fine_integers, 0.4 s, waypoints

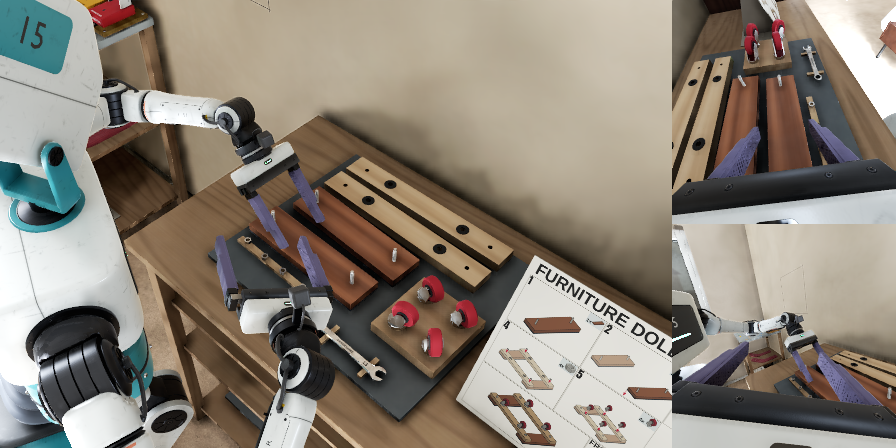R 352 -68 255, 15 99 -7, 94 -16 -29, 128. L 485 94 76, 22 -64 -73, -94 -33 0, 90. Base. Camera 130 -770 1076, 31 61 -73, 90 -44 1
35209,-6759,25499,-14872,-9330,-10678,12800,48544,9403,7578,21075,-14959,8297,9000,0,0,0

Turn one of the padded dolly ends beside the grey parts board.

35211,-6771,25497,-14869,-9332,-10678,12800,49582,6328,4388,21095,-14955,8311,9000,-1,1,3
